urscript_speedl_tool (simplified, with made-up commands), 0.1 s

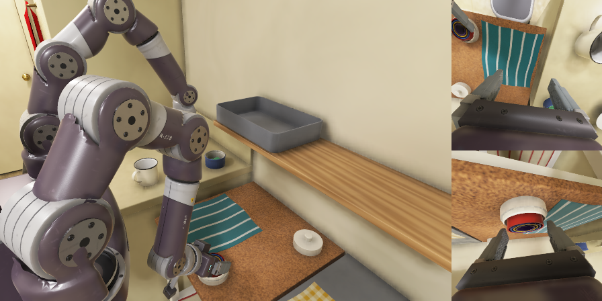R -34 626 547, 40 69 60, -83 0 56, 80. L -122 442 790, 0 100 0, -53 0 85, 94. Base. Camera 1473, 0 46 89, 100 0 0

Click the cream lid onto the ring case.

right: speedl(in_tool([-0.074, -0.012, -0.061, 0.00, 0.00, 0.00]), a=5)
right: rq_move(37)
left: speedl(in_tool([0.000, 0.000, 0.000, 0.00, 0.00, 0.00]), a=5)
left: rq_move(0)
set_base([0.000, 0.000, 0.00])
